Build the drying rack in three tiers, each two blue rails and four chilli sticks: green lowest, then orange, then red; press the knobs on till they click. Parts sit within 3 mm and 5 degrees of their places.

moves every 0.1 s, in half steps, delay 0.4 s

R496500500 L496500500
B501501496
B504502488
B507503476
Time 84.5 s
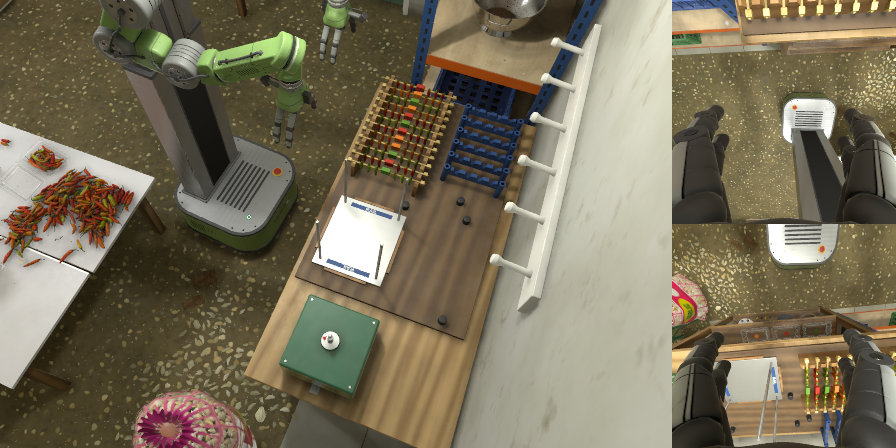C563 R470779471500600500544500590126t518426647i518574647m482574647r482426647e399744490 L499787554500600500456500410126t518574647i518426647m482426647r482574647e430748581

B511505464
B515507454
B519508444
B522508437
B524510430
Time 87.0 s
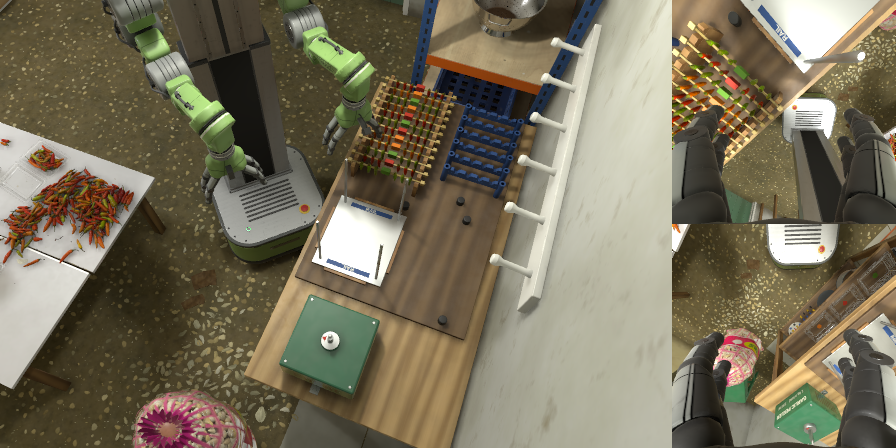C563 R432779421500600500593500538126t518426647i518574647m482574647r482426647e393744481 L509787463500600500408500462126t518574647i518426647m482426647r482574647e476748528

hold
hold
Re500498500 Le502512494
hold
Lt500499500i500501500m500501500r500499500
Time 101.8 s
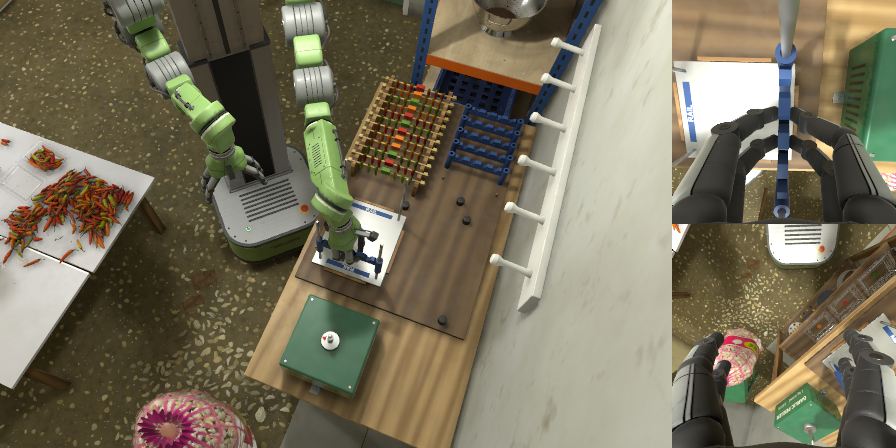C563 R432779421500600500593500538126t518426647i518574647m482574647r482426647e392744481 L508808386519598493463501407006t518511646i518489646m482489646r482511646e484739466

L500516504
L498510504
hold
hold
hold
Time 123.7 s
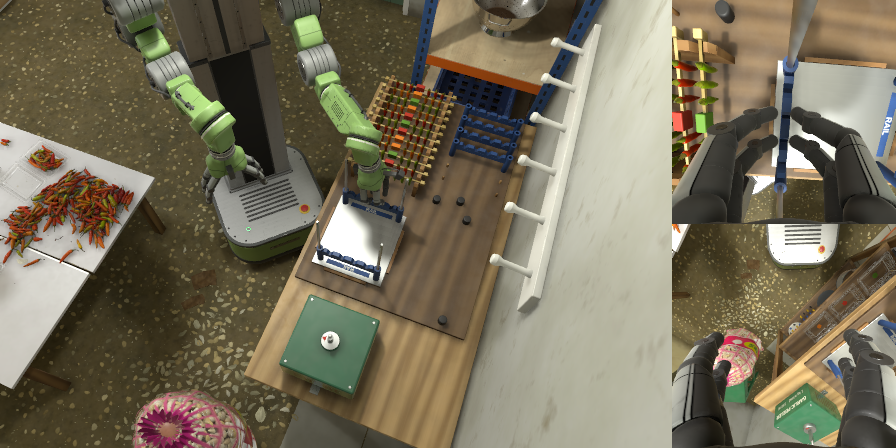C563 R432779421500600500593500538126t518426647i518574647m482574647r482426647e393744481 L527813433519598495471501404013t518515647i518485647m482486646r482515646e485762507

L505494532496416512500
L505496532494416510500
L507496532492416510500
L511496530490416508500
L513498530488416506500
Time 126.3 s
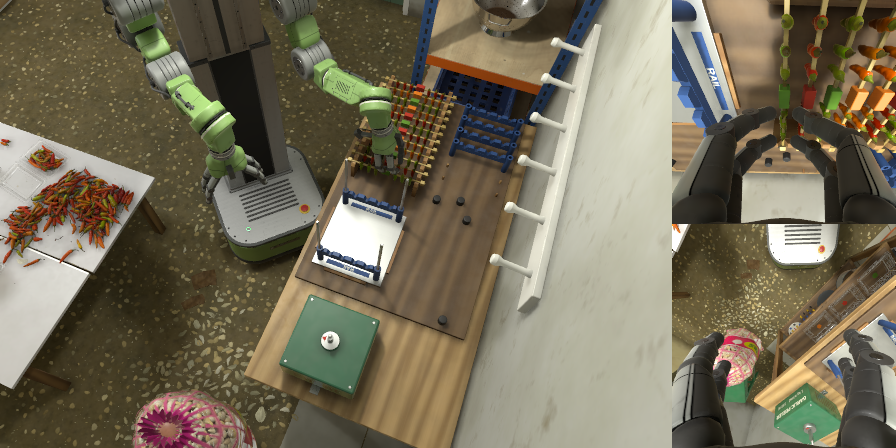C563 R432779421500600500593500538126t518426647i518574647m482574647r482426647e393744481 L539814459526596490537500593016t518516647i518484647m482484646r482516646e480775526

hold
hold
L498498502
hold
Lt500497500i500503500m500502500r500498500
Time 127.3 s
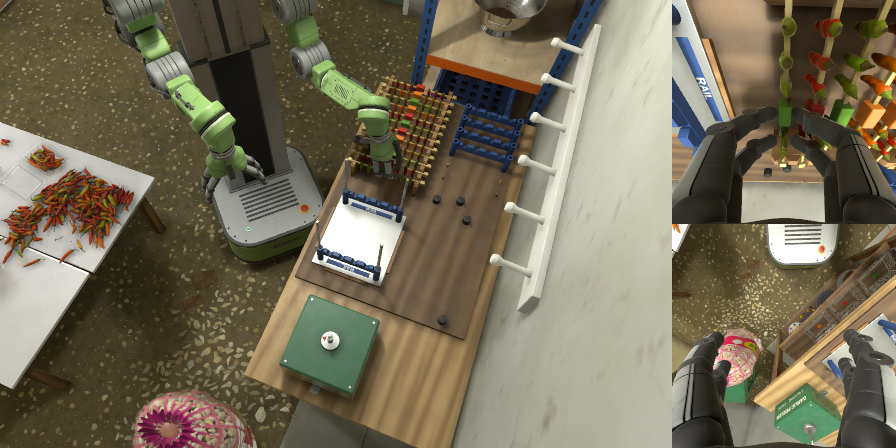C563 R432779421500600500593500538126t518426647i518574647m482574647r482426647e393744481 L538821459526596490537500593013t518514647i518485647m482485646r482515646e479776527

L498496500t500487494i500519491m500515493r500486493
L498484502t500486494r500489495
L498470502
L500466502
L500470502
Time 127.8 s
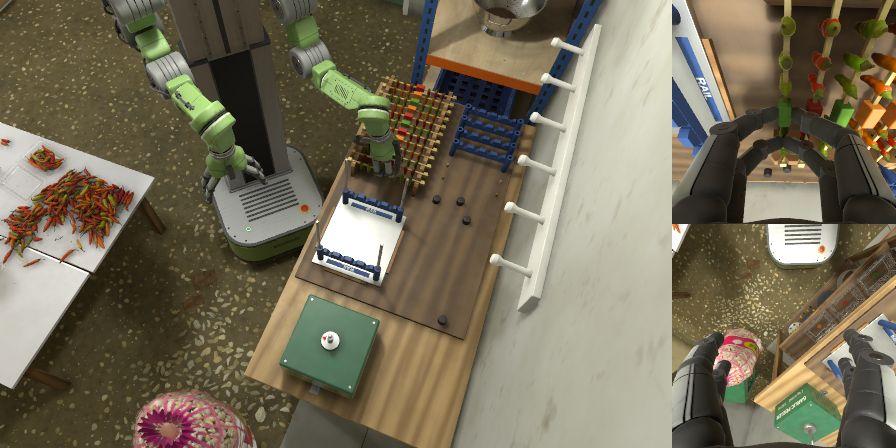C563 R432779421500600500593500538126t518426647i518574647m482574647r482426647e393744481 L538821459526596490537500593009t518513646i518488646m482493643r482506643e479776527

L498482500
hold
hold
L500498502
L500494502
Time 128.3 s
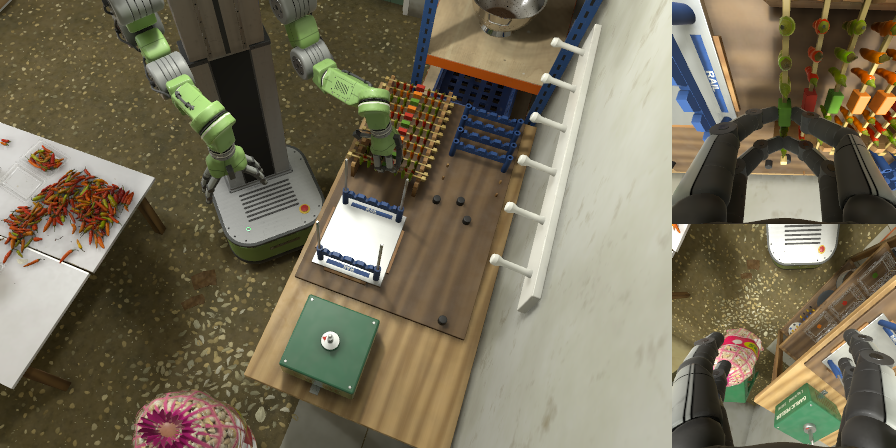C563 R432779421500600500593500538126t518426647i518574647m482574647r482426647e393744481 L538815459526596489537500593008t519512646i518488646m482494643r482505643e479775526

L498474502500504500500
L498448502500512500500
L498416500500528500500
L496394496500544500500
L494384492502550500500
L490384486502552500500
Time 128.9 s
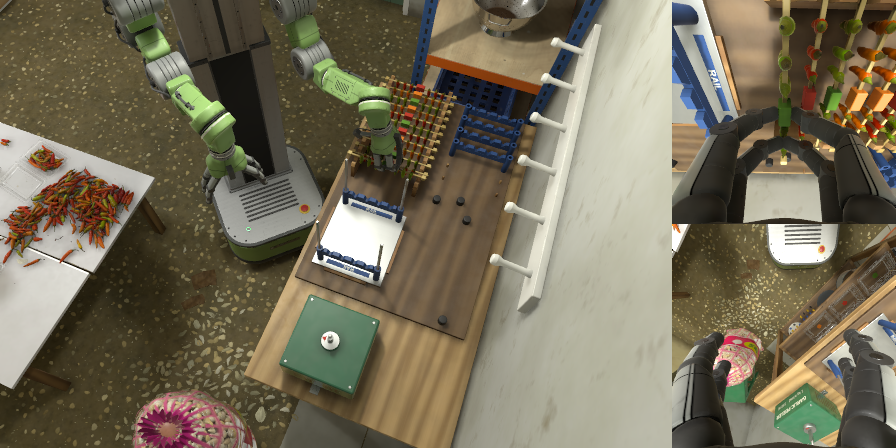C563 R432779421500600500593500538126t518426647i518574647m482574647r482426647e393744481 L538812459525596489538500592008t519512646i518488646m482494643r482505643e480775526

L483390471500552500500
L475400459500550500500
L464430441500548500500
L454468425500546500500
L453504411500548500500
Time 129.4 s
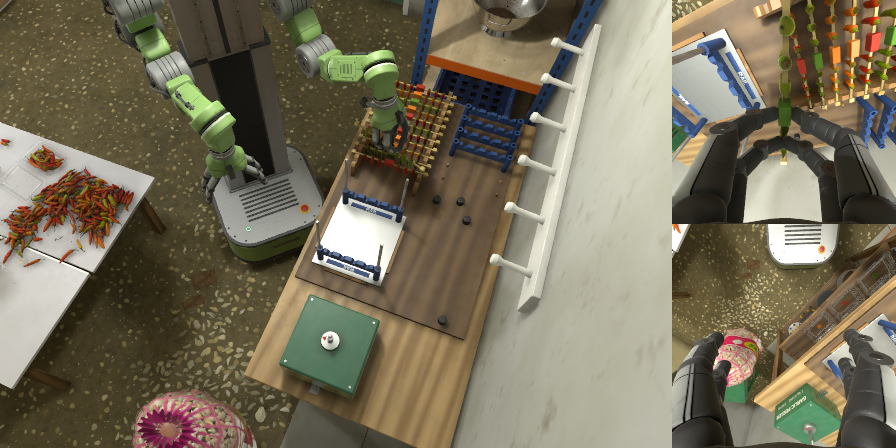C563 R432779421500600500593500538126t518426647i518574647m482574647r482426647e393744481 L537785457520596481570500571008t519512646i518488646m482494643r482505643e485766520

L457532405500552502500
L471554403498552502500
L487566406498552500500
L501574408498552500500
L511576412496552500500
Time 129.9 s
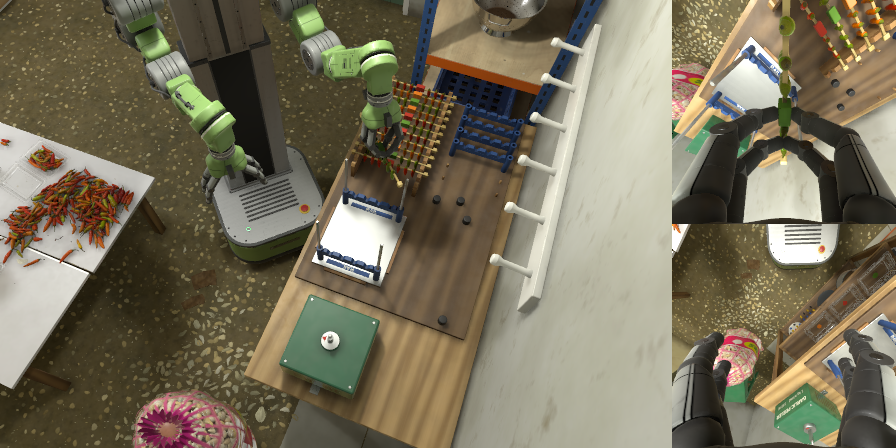C563 R432779421500600500593500538126t518426647i518574647m482574647r482426647e393744481 L527771439509596475595499533008t519512646i518488646m482494643r482505643e489755509

L516582418496550500500
L518588429496544500500
L515590454496526500500
L509588478
L502576494496500498500
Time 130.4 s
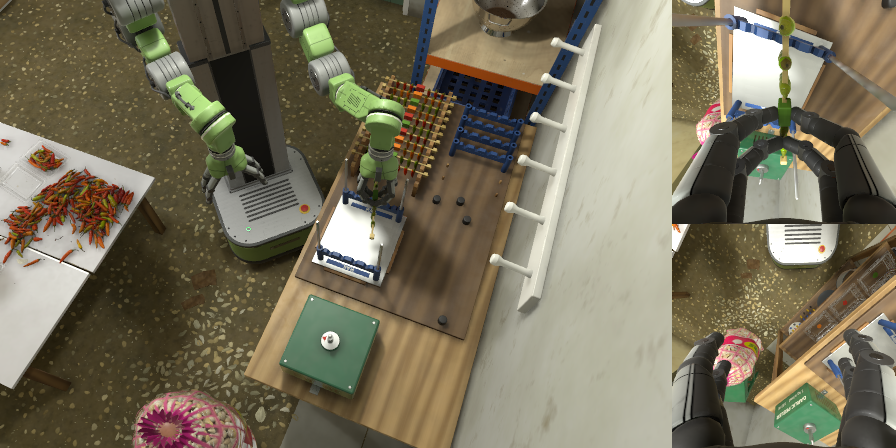C563 R432779421500600500593500538126t518426647i518574647m482574647r482426647e393744481 L523789413495597475599501483008t519512646i518488646m482494643r482505643e494757493

L500562500
L500544504
L500528504
L500514502
hold
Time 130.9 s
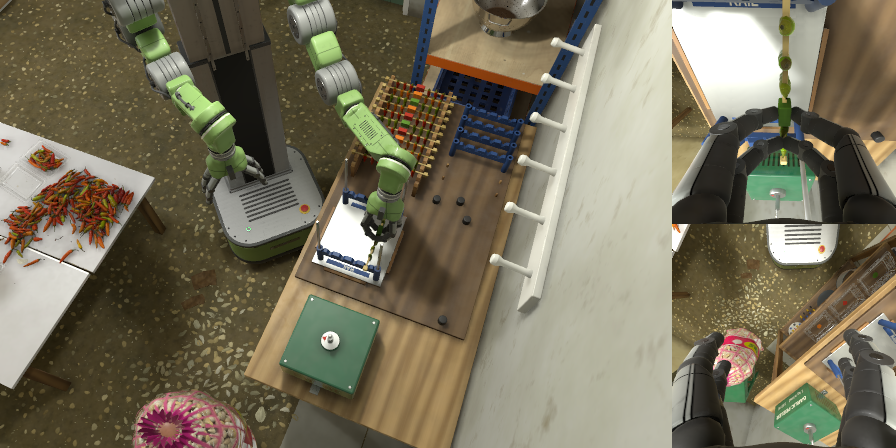C563 R432779421500600500593500538126t518426647i518574647m482574647r482426647e392744481 L526812401489596476592501462008t519512646i518488646m482494643r482505643e498756485

hold
L500502502t500493498i500509497m500505498r500495498
L500500502t500499500i500501500m500501500r500499500
Lt500501500i500499500m500499500r500501500
L500496502t500501500i500499500m500498500r500502500
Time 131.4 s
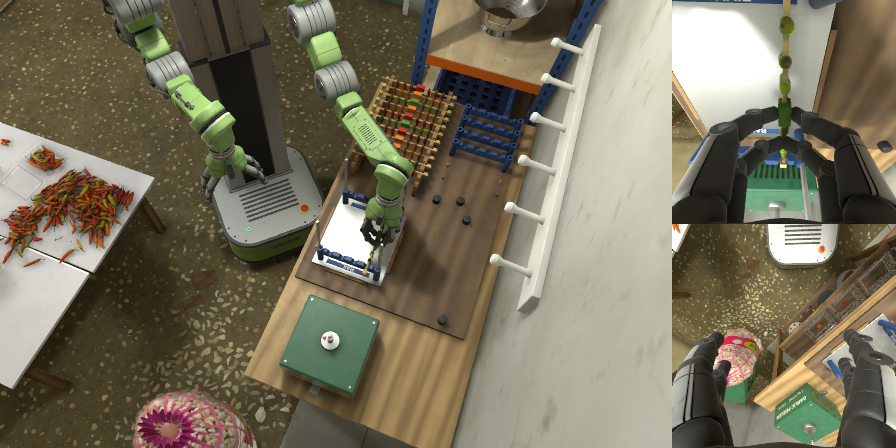C563 R432779421500600500593500538126t518426647i518574647m482574647r482426647e392744481 L526819401490596475593500462008t519512646i518488646m482495643r482504643e498757486

L500474502500496500500t500502499i500499499m500498500r500503500
L498444504500490500500m500498500
L491416518500470502500m500498500r500502500
L485400536500450502500i500499501m500495502r500506502
L478406563500440502500t500500501i500498501m500494503r500507503
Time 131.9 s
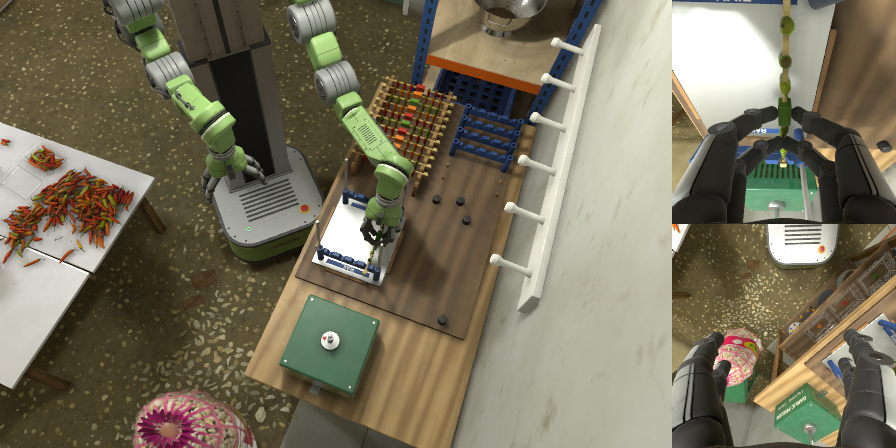C563 R432779421500600500593500538126t518426647i518574647m482574647r482426647e393744481 L526818401490596475593500463013t519515647i518486646m482493643r482505643e498757486

L475424589500438504500m500494503r500507503
L489454608498438504500
L509480616500438504500m500497501r500503501
L531506617500438504500
L545524613500438504500t500501500
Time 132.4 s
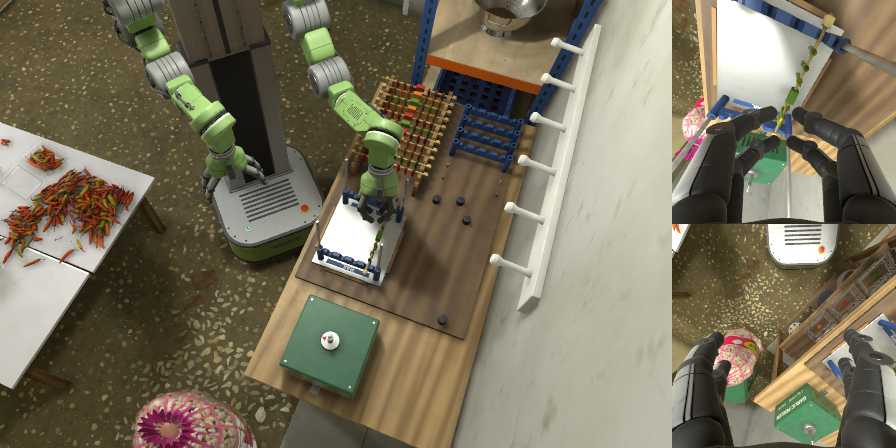C563 R432779421500600501593500538126t518426647i518574647m482574647r482426647e392744481 L524798408498596472600501495015t519516646i518485646m482488645r482511645e493760493

L551536610500436502500
L551542606500436500500
L547548607498436500500
L543548605498438500500
L537548599500448500500
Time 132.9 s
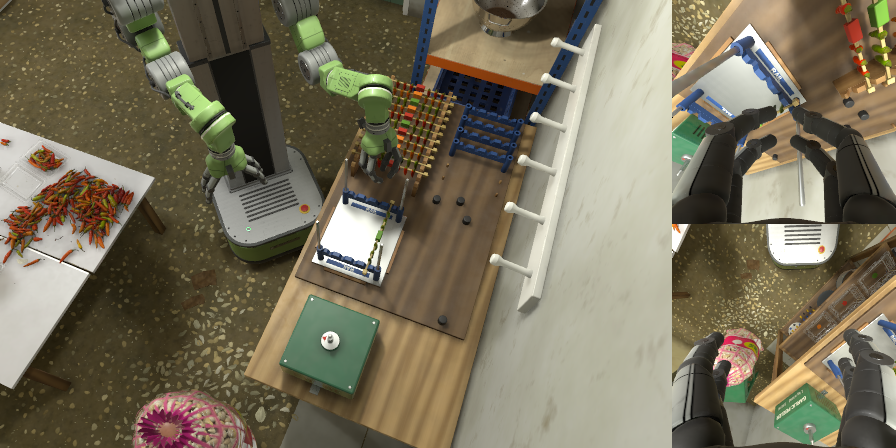C563 R432779421500600500593500538126t518426647i518574647m482574647r482426647e393744481 L528793438511595472586505550016t519516647i518484646m482484647r482516647e485769515

L529544585500460500500
L518540557500476500500
L507532528
L502518510
hold
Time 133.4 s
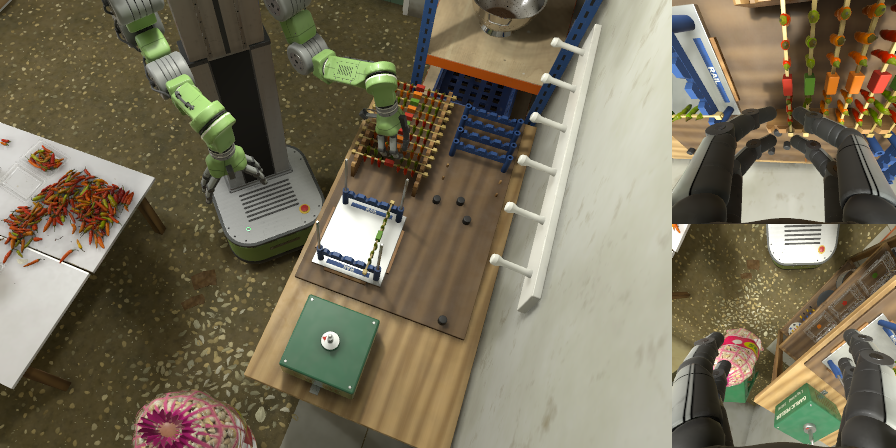C563 R432779421500600500593500538126t518426647i518574647m482574647r482426647e393744481 L542807468525595481543507590016t519517647i518484646m482484647r482516647e477775531

hold
hold
L500516504
L500536504
L500540504
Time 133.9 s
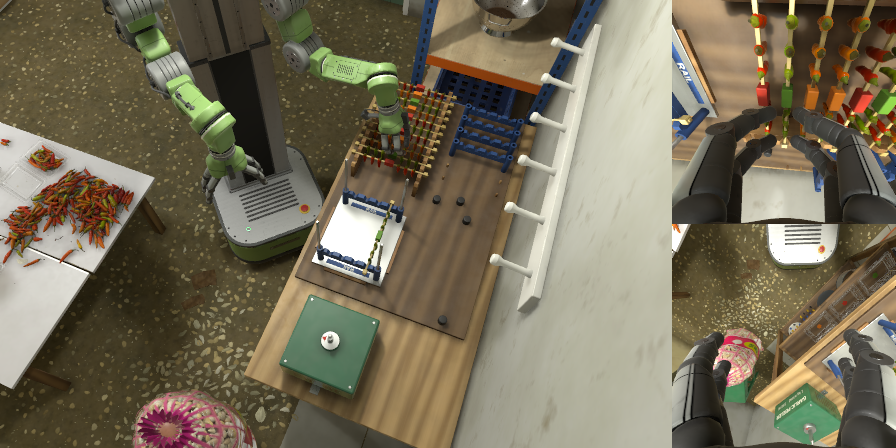C563 R432779421500600500593500538126t518426647i518574647m482574647r482426647e393744481 L544813474526595483537507593016t519517647i518484646m482484647r482516647e474776534

L498534502
L498520502
hold
hold
Lt500503501i500497501
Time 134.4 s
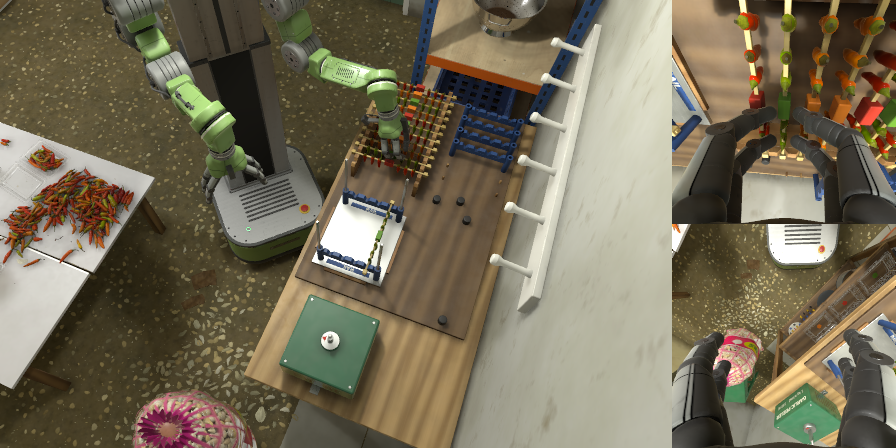C563 R432779421500600500593500538126t518426647i518574647m482574647r482426647e393744481 L545819474526595483537507593016t519517647i518484646m482484647r482516647e473777535

Lt500502501m500503500r500497500
Li500498501m500505500r500495500
Lt500501501i500499501m500501500r500499500
Lt500496499i500506498m500507497r500493497
Lt500491497i500513495m500513494r500487494
Lt500488495i500518493m500517492r500483492
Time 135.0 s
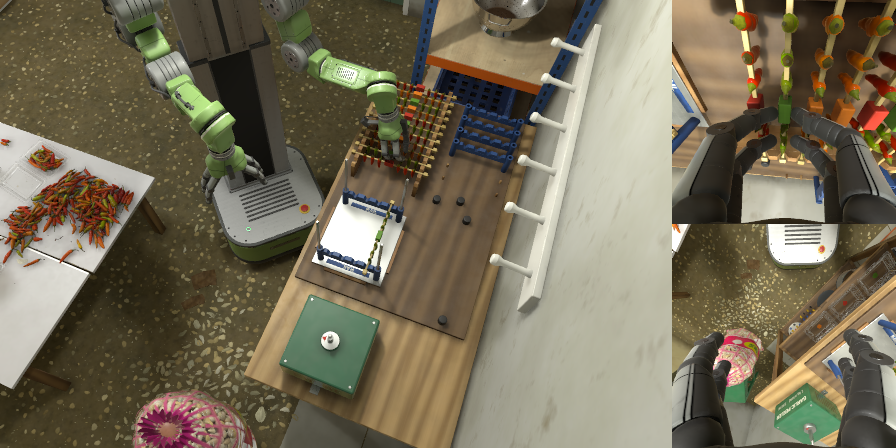C563 R432779421500600500593500538126t518426647i518574647m482574647r482426647e393744481 L545820474526595482537507593012t518514646i518486646m482485647r482515647e472777536

L498500502i500517493m500512494r500488494
L498486502t500487495i500518493m500512495r500488495
L498470502
L498462502t500491497i500512496m500506498r500494498
L498466502t500495498i500508497m500501499r500499499
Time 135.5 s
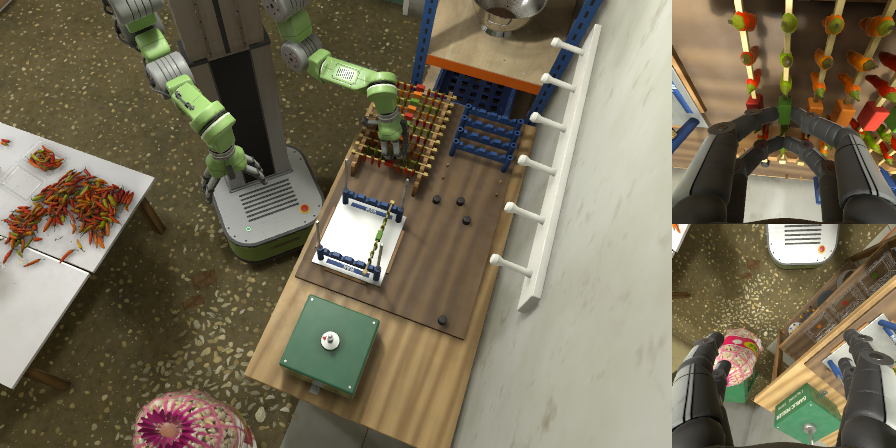C563 R432779421500600500593500538126t518426647i518574647m482574647r482426647e393744481 L545821474526595482537507593009t518512646i518488645m482494643r482506643e472777536

L498478502i500508497r500499499
Lm500502499
hold
hold
L500472500500506500500
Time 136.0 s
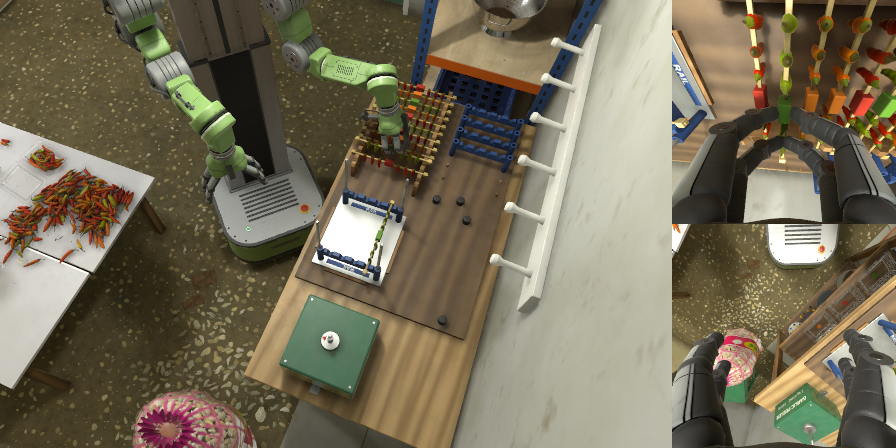C563 R432779421500600500593500538126t518426647i518574647m482574647r482426647e393744481 L545814474526595482537507593009t518513646i518487646m482493644r482506644e473776535

L496442500500512500500
L488412494500528498500
L478394485502542498500t500493497i500510496m500504498r500496498
L461392471502550500500t500491496i500512495m500506497r500494497
L445406452502554500500t500490496i500514495m500508497r500492497
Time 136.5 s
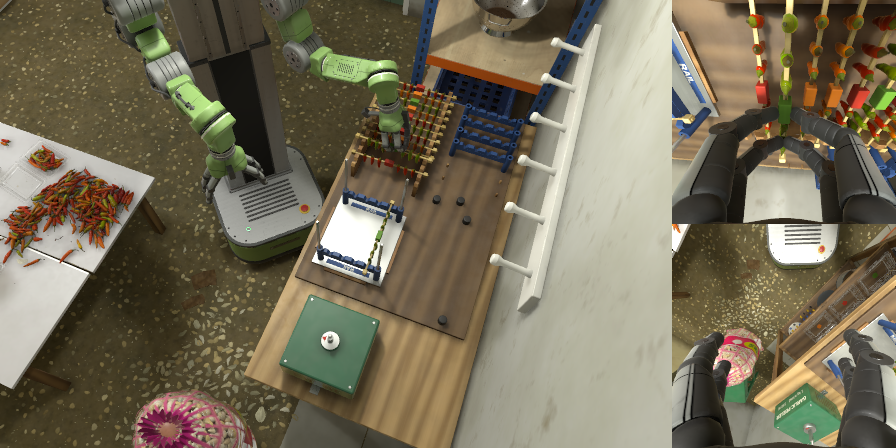C563 R432779421500600500593500538126t518426647i518574647m482574647r482426647e393744481 L545809474526595482540507591010t518513646i518487646m482493644r482507644e474776534

L432432430502554500500t500489495i500516493m500510496r500490496
L429458412502554500500t500488494i500518492m500511495r500489495
L441476396502554498500t500487494m500512494r500488494
L457490387500554498500
Re500502500 L474506381500554500500e528476431
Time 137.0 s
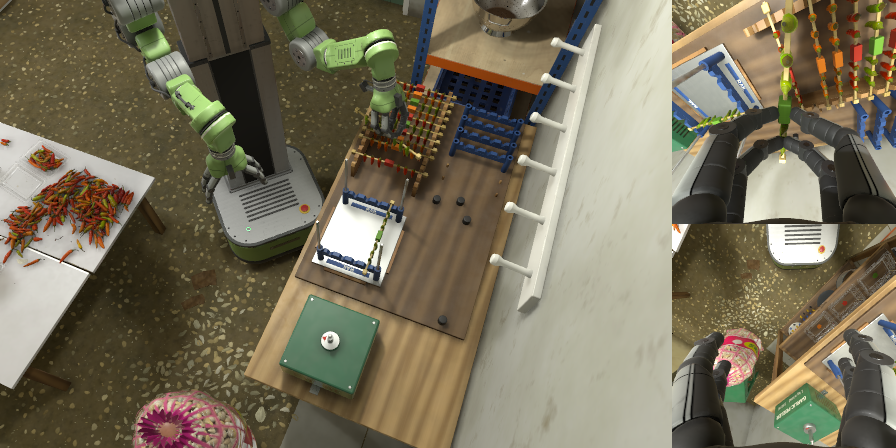C563 R432779421500600500593500538126t518426647i518574647m482574647r482426647e393744481 L535784466518595474574505567009t518513646i518488646m482494644r482506644e479769529

L486518380500552500500
L488530382498552498500
L487544386496554498500
L487560396496554498500
L487576410496552498500
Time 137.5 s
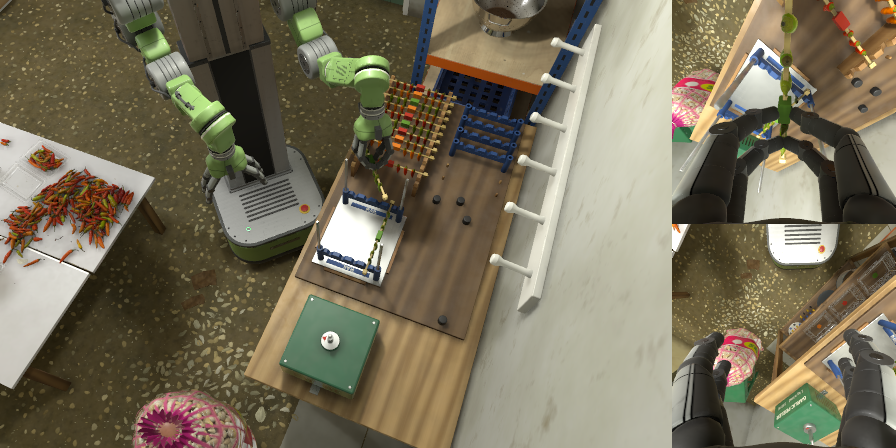C563 R432779421500600500592500538126t518426647i518574647m482574647r482426647e393744481 L522781436504596471597503523008t518512646i518488646m482494644r482505644e486762514

L490594438496544498500
L495604468496536498500
L496594490496520498500
L498572500
L500550502498500500500
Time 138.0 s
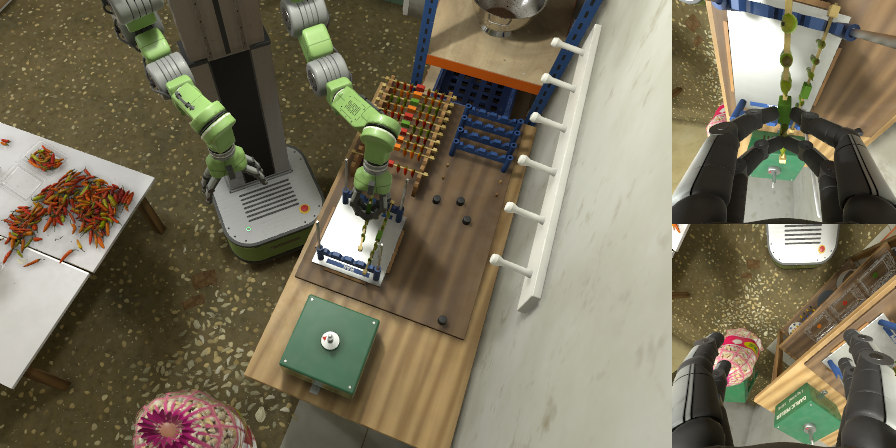C563 R432779421500600500593500538126t518426647i518574647m482574647r482426647e393744481 L518797407491596472597502474008t518512646i518488646m482494644r482506644e492758494

L500530502
L500514502t500490496i500516493m500509496r500491496
Lt500494498i500510497m500503499r500497499
Li500509497m500502499r500498499
hold
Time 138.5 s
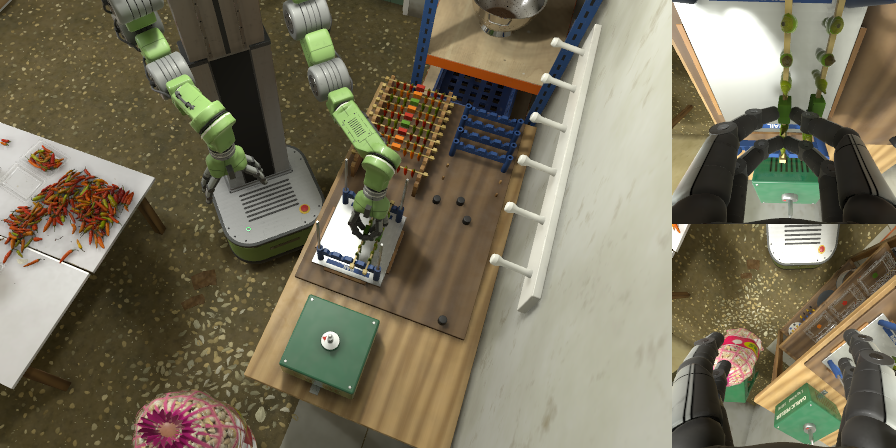C563 R432779421500600500593500538126t518426647i518574647m482574647r482426647e392744481 L518816405488595472593501462008t518512646i518488646m482494644r482505644e493760492

Lt500495498i500507497
Lt500498499i500503499m500501499r500499499
Lt500501500i500499500m500499500r500501500
L498498502t500501500i500499500
L498492502t500502500i500498500m500498500r500502500
L500470502498498500500t500502500m500498500r500502500
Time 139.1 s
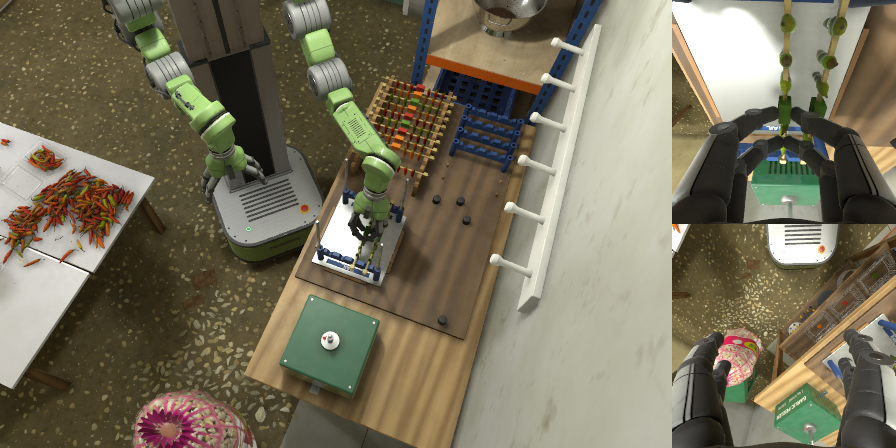C563 R432779421500600500593500538126t518426647i518574647m482574647r482426647e393744481 L518818405488595472593501462009t518513646i518487646m482493644r482506644e493761492

L500442504498492500500
L501414518500478500500m500496501r500504501
L505398538502464502500m500495502r500505502
L512400564500456502500i500499500m500495502r500505502
L519416589500454502500m500496501r500504501
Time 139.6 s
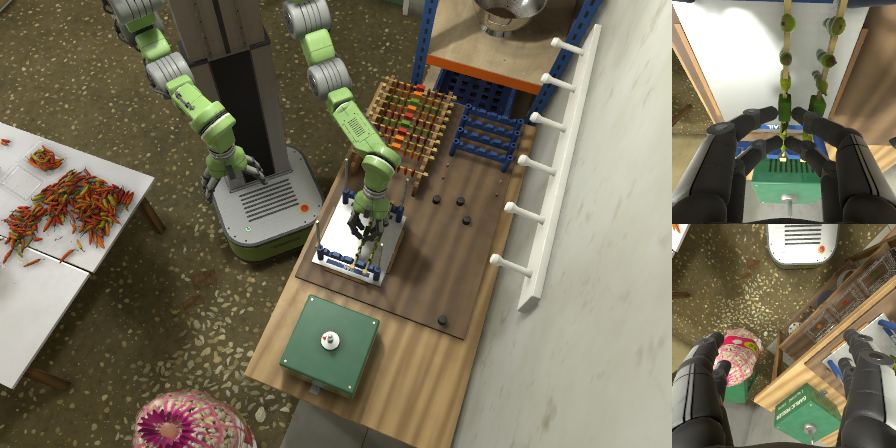C563 R432779421500600500593500538126t518426647i518574647m482574647r482426647e393744481 L518816405488595471593500463014t518516647i518485646m482491644r482508644e493761493

L529440605502454504500m500497501r500503501
L535462613502454504500
L538482619500454502500
L542500619500454502500
L547516617502452502500
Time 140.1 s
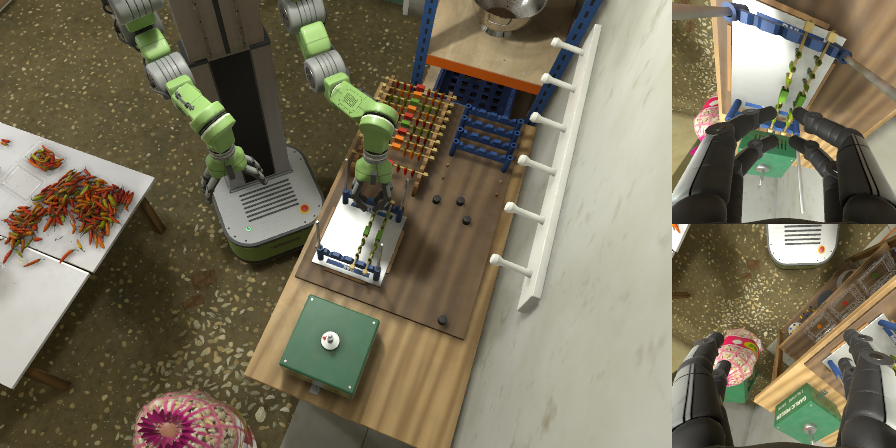C563 R432779421500600501593500538126t518426647i518574647m482574647r482426647e393744481 L521792418498595468600501495016t518516647i518484646m482486646r482514646e490761502

L547528613502454502500
L547538613502454502500
L547542611500454502500
L547544611500452500500
L545546611500454500500
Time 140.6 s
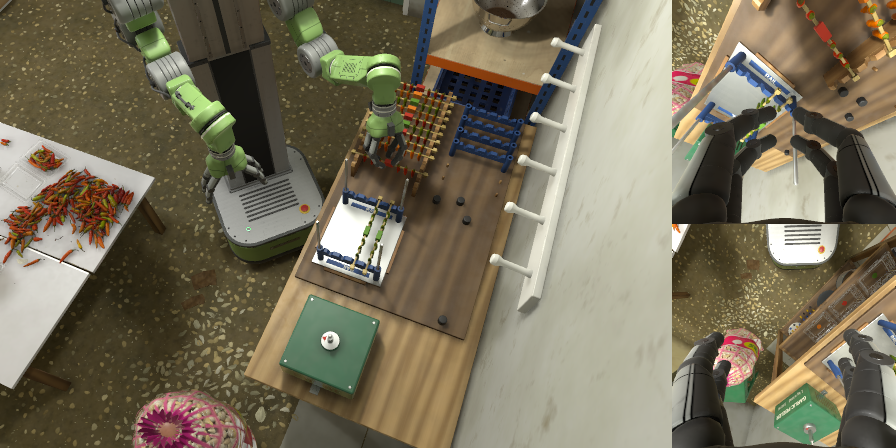C563 R432779421500600500593500538126t518426647i518574647m482574647r482426647e393744481 L531787446508594468594504533016t518516647i518484646m482484647r482516646e485766521

L545548611500454500500
L545548609500454500500
L539544601500456500500
L533540589500462500500
L522536561502474500500
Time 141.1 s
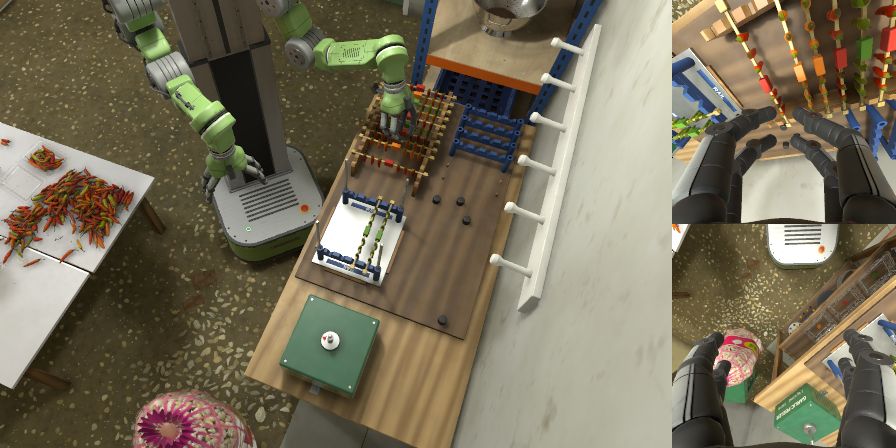C563 R432779421500600500593500538126t518426647i518574647m482574647r482426647e393744481 L546799478520594473569506572016t518516647i518484646m482484647r482516646e475771534

L509530530502486498500
L502518512
hold
L498498502500500500500
hold
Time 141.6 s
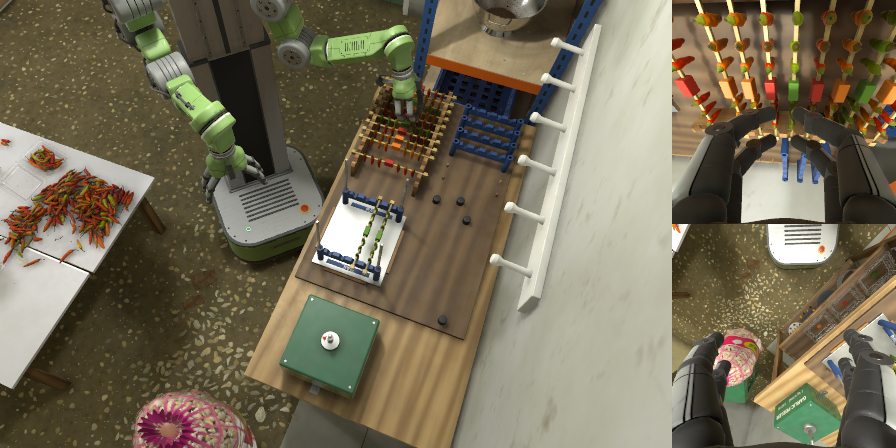C563 R432779421500600500593500538126t518426647i518574647m482574647r482426647e393744481 L556810502527594481539508592016t518516647i518484646m482484647r482516646e469774536

hold
L500520502
L500540502
L500542502
L500532502
